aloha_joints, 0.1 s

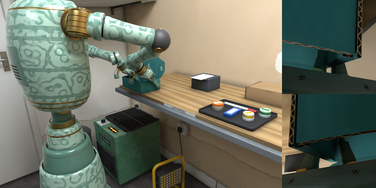R joints 80 38 -111 114 49 -92 132, 502 -181 55, 66 -13 -74, 15 99 -4, 34. L joints 68 21 -93 100 44 -87 108, 529 28 53, 67 -9 -74, 14 99 0, 9. Torso joints 348. Base. Camera -337 -1040 396, 61 73 -31, 75 -66 -5
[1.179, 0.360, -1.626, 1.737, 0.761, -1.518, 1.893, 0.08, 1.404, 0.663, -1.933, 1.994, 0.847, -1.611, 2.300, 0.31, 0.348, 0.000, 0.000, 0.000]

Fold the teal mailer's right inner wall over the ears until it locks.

[1.179, 0.358, -1.628, 1.730, 0.769, -1.511, 1.885, 0.00, 1.404, 0.665, -1.927, 1.996, 0.845, -1.607, 2.302, 0.31, 0.348, 0.000, 0.000, 0.000]
